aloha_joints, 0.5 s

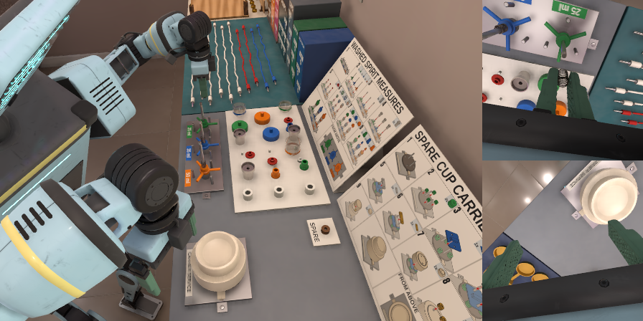R joints 141 14 -91 85 -69 96 -108, 497 -22 236, 0 0 -100, 0 100 0, 110. L joints -39 65 94 126 97 -115 41, 241 539 162, 0 1 -100, -49 87 1, 14. Torso joints 374. Base. Camera 737 -219 755, -31 63 -71, 91 41 -4
[-0.676, 1.137, 1.647, 2.196, 1.686, -2.010, 0.723, 0.12, 2.464, 0.243, -1.580, 1.483, -1.208, 1.683, -1.882, 1.00, 0.374, 0.000, 0.000, 0.000]

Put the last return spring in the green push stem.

[-0.750, 1.090, 1.695, 2.249, 1.716, -1.978, 0.731, 0.08, 2.462, 0.243, -1.581, 1.485, -1.210, 1.681, -1.882, 1.00, 0.376, 0.000, 0.000, 0.000]
